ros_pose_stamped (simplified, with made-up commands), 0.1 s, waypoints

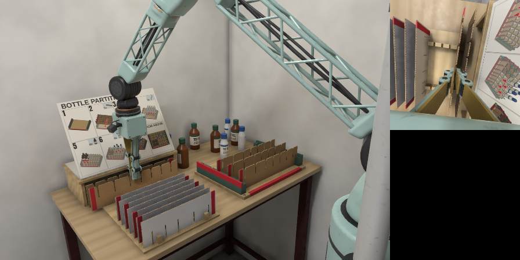R 798 288 100, 0 0 -100, 100 -1 0, 4. Camera -199 757 620, 75 -58 -31, -62 -78 -4
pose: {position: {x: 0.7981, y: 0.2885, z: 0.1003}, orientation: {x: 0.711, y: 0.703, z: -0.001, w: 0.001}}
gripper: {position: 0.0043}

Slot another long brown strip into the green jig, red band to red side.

pose: {position: {x: 0.7981, y: 0.2885, z: 0.1083}, orientation: {x: 0.708, y: 0.706, z: -0.002, w: 0.003}}
gripper: {position: 0.0000}
